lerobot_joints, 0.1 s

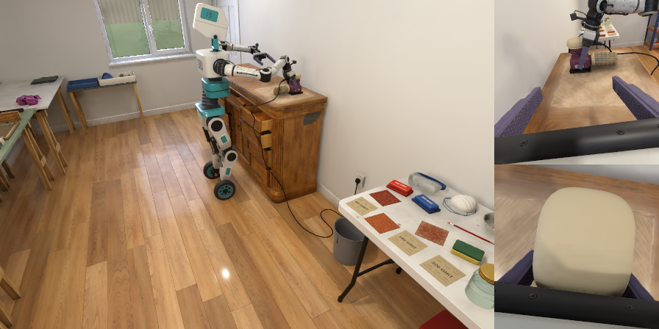R joints 78 37 -69 78 -115 83 37, 641 -241 977, 37 1 -93, 1 -100 -1, 98. L joints 103 48 -115 69 -1 61 -93, 594 151 1124, 16 -94 -31, -99 -17 -1, 128. Torso joints 386. Base. Camera -570 -2288 1669, 30 80 -52, 93 -37 -4
{"right_j1.pos": 77.9, "right_j2.pos": 37.1, "right_j3.pos": -69.3, "right_j4.pos": 78.4, "right_j5.pos": -115.1, "right_j6.pos": 83.5, "right_j7.pos": 37.3, "right_grip.pos": 76, "left_j1.pos": 103.3, "left_j2.pos": 48.2, "left_j3.pos": -115.1, "left_j4.pos": 68.6, "left_j5.pos": -1.0, "left_j6.pos": 61.3, "left_j7.pos": -92.7, "left_grip.pos": 100, "t1.pos": 386.0, "forward.pos": 0.0, "left.pos": 0.0, "turn_left.pos": 0.0}

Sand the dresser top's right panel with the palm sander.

{"right_j1.pos": 75.5, "right_j2.pos": 39.0, "right_j3.pos": -70.0, "right_j4.pos": 81.4, "right_j5.pos": -114.8, "right_j6.pos": 83.3, "right_j7.pos": 38.2, "right_grip.pos": 69, "left_j1.pos": 103.2, "left_j2.pos": 47.6, "left_j3.pos": -115.1, "left_j4.pos": 67.8, "left_j5.pos": -0.9, "left_j6.pos": 61.5, "left_j7.pos": -92.6, "left_grip.pos": 100, "t1.pos": 384.9, "forward.pos": 0.0, "left.pos": 0.0, "turn_left.pos": 0.0}
